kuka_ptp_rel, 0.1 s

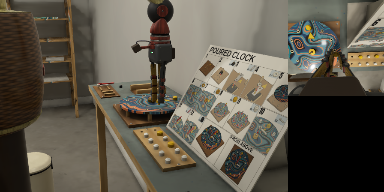R joints 13 37 42 81 0 20 -12, 566 -120 92, -1 0 -100, -1 -100 0, 17. Torso joints 472. Base. Camera 200 -1029 369, 31 91 -27, 95 -32 -1

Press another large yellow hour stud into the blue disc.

PTP_REL {A1 -0.17, A2 0.54, A3 -0.04, A4 -0.45, A5 -0.03, A6 -0.05, A7 0.20}
GRIP(0.0)
